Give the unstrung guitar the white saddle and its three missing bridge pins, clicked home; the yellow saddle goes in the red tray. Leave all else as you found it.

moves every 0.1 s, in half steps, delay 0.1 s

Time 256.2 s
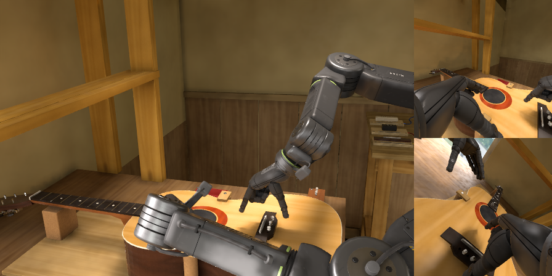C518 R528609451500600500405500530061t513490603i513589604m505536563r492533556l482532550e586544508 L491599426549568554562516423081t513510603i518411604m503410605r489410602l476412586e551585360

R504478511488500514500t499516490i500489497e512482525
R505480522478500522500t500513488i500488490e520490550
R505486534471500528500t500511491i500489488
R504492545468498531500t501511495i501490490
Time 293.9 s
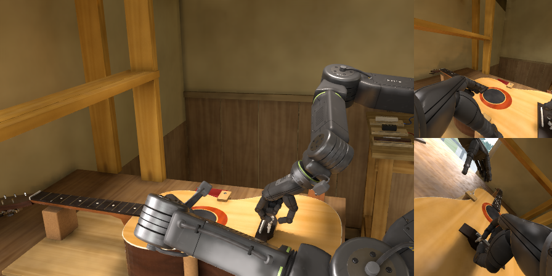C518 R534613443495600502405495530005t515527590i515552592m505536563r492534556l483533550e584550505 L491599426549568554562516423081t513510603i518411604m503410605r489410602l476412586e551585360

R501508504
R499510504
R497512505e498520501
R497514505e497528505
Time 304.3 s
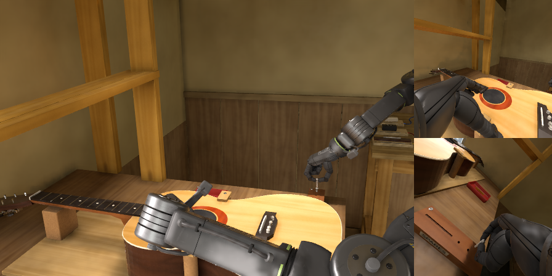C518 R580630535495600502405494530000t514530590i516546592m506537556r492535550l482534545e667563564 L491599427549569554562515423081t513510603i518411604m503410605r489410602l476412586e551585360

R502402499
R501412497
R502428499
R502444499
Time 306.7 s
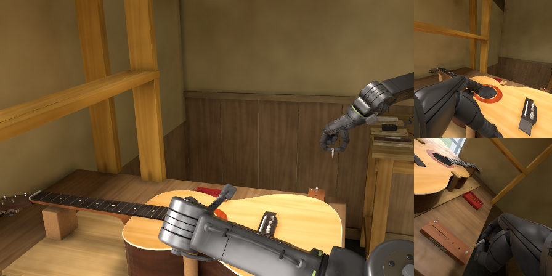C518 R589606531495600502405494530000t515529591i516546592m506537556r491535549l482534545e680559560 L500598423549569554562516423081t513510603i518411604m503410605r489410602l476412586e560585357

hold
hold
R501490496492500502500
R496482493485498505500
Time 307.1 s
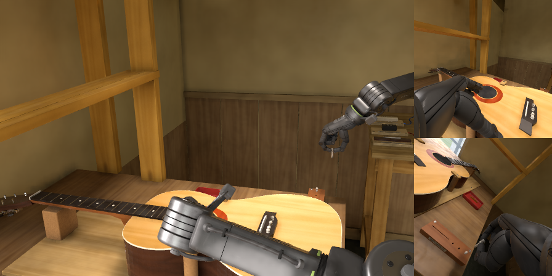C518 R589606531495600502405494530000t515529591i516546592m506537556r491535549l482534545e680559560 L500598423549569554562516423081t513510603i518411604m503410605r489410602l476412586e560585356

R486480482472498511500
R478482469463498514500
R466486454457498516500
R458490442455496517500
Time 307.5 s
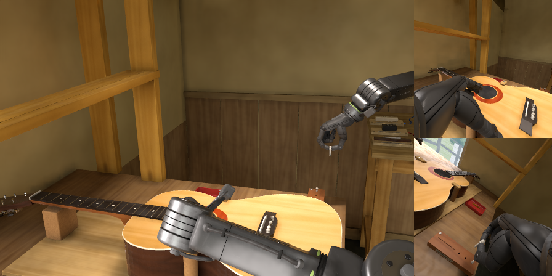C518 R585603527489598484405494530000t515529591i516546592m506537556r491535549l482534545e682559560 L500598423549569554562515423081t513510603i518411604m503410605r489410602l476412586e560585357

R451494434456496518500
R450496428456496518500
R446498425455498517500
R445500419455498517500
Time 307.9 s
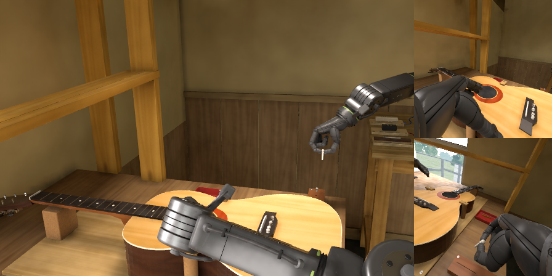C518 R576601514480589459405492530000t515529591i516545592m506537556r491535549l482534545e676559560 L500599423549569554562515423081t513510603i518411604m503410605r489410602l476412586e560585357

R439500415456498518500e425510503
R435502408456498518500
R430502401461498517500
R426502394472498511500
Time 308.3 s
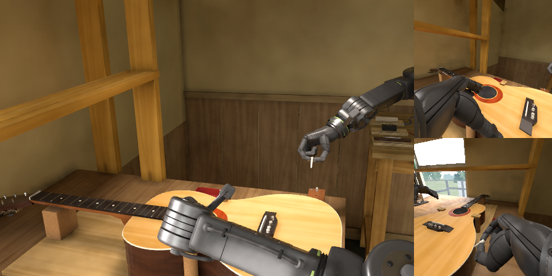C518 R565601499472573437405491531000t515529591i516545592m506537556r491535549l482534545e663561561 L500598423549569554562515423081t513510603i518411604m503410605r489410602l476412586e560585356

R424502388497502503500
R424500388520504496500
R427500391537506490500e338486432
R433502397544506488500e344466420
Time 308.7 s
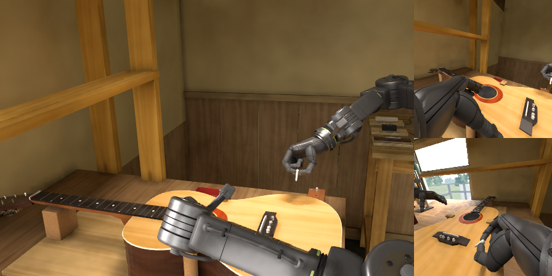C518 R551602480472572437405490531000t515529591i516545592m506537556r491535549l482534545e641567556 L500599423549569553562515423081t513510603i518411604m503410605r489410602l476412586e560585356

R440506406546506487500e354458406
R445510415548506487500
R453514427548504487500
R463516436548504487500
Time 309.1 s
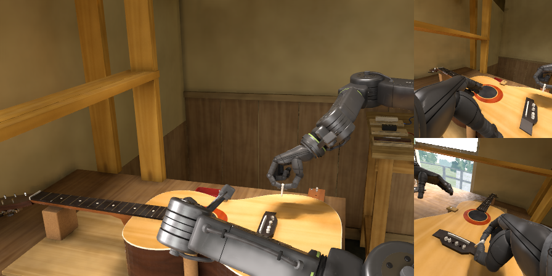C518 R540604465478589459405490531000t515529591i516545592m506537556r491535549l482534545e616561541 L500599423549569554562515423081t513510603i518411604m503410605r489410602l476412586e561585356

R471520450546504487500e425456396
R479520461546504487500e437448394
R485522473546504485500e451444398
R492522482544504486500e459448400
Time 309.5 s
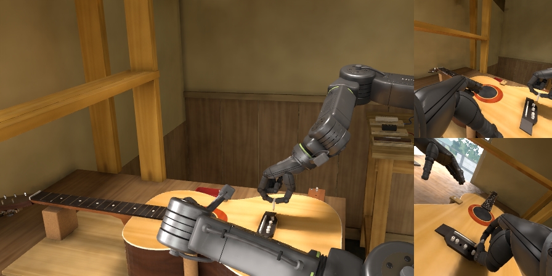C518 R535608457484597483405490530000t515529591i516545592m506537556r491535549l482534545e601553523 L499599423549568554562515423081t513510603i518411604m503410605r489410602l476412586e561585356

R497522490532504490500e475466428
R501522497
R503518501
R503512503
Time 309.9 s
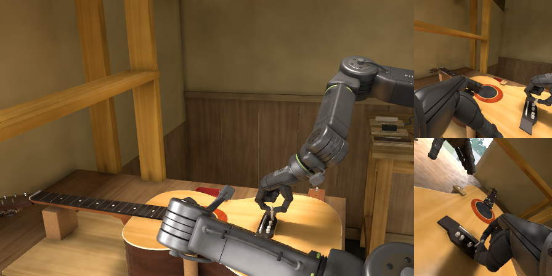C518 R534612455491600503405490530000t515529591i516545592m506537556r491535549l482534545e596546510 L500599422549568554562516423081t513510603i518411604m503410605r489410602l476412586e561585356

R503506503
R503502501
hold
hold
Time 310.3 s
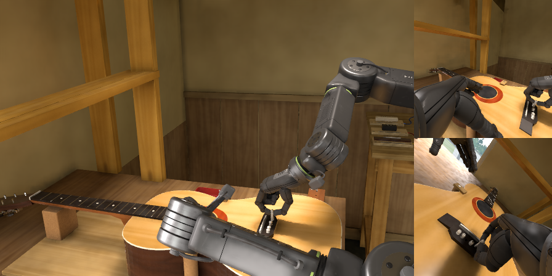C518 R534614456491600504405490530000t515529591i516545592m506537556r491535549l482534545e596547510 L500599423549568554562516423081t513510603i518411604m503410605r489410602l476412586e561585356

hold
hold
hold
R503498503
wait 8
R503500503499500498500
R503500503497500497500
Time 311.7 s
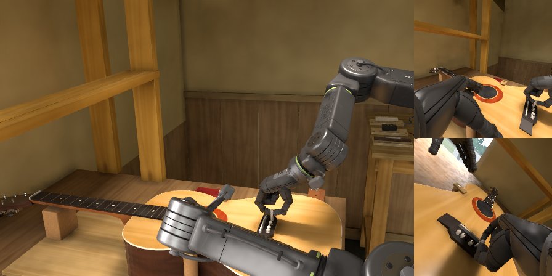C518 R534614456491600504405490530000t515529591i516545592m506537556r491535549l482534545e596547510 L500599423549568554562516423081t513510603i518411604m503410605r489410602l476412586e561585356

R503502501
R503504501
R503506501
R504506501
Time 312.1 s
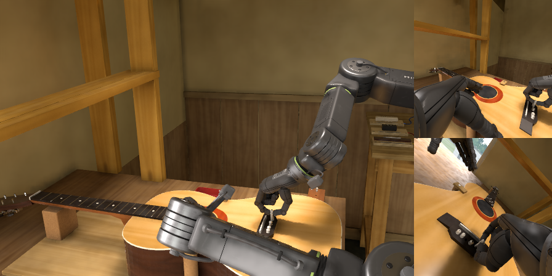C518 R533614456493600502405492531000t515529591i516545592m506537556r491535549l482534545e596548510 L500599423549568554562516423081t513510603i518411604m503410605r489410602l476412586e561585356

R504504501
hold
hold
hold
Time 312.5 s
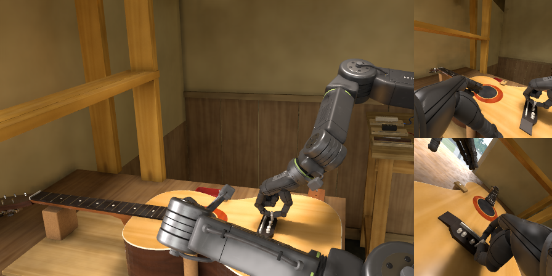C518 R534615456493600502405492530000t515529591i516545592m506537556r491535549l482534545e596548510 L500599423549568554562516423081t513510603i518411604m503410605r489410602l476412586e561585356

R503502501t501506498i501493496m500500499
R503504501t501507497i501492495m500500498r500500499l500501499
R503506501r500501498
R503508501t501508497m500500498l500501498
R503508501
